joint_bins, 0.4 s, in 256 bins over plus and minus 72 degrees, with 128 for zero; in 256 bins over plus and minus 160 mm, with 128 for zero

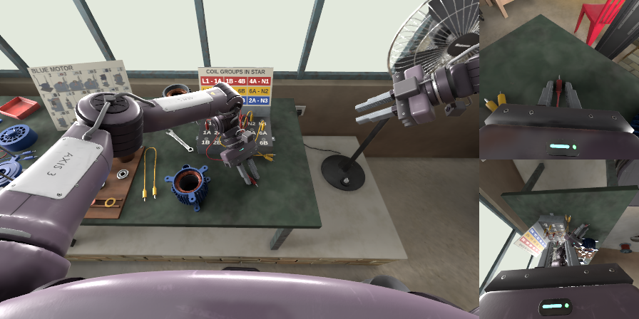R joints 134 78 -124 104 -59 35 38, 510 -285 255, 28 61 -74, -96 10 -28, 24. L joints 82 5 -109 51 -74 50 174, 457 -27 15, -56 -43 -71, -62 79 0, 23. Torso joints 636. Base. Head 2 55. Camera 128 0 588, 58 2 -82, 4 -100 0

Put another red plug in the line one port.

128 128 128 128 128 128 128 55 128 128 128 128 128 128 128 1 128 128 128 128 128 128
